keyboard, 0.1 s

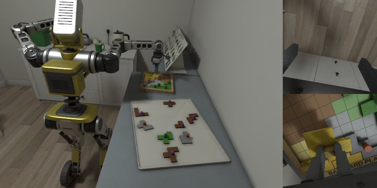R 142 558 1211, 0 100 0, -29 0 -96, 19. L -593 450 1362, 0 100 0, -100 0 9, 110. Base. Camera 644, 2 54 84, 100 -4 0

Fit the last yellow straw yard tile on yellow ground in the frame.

R> a4 f1 w18 q3 x19
